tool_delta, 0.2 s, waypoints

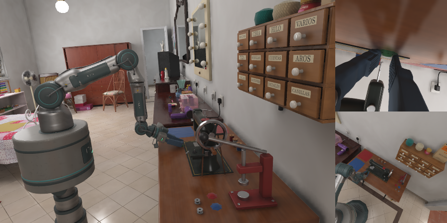R 38 499 1219, 87 47 11, -9 -6 99, 22. Camera 1278, -2 25 97, 100 8 0

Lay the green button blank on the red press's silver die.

R500500500500500500494
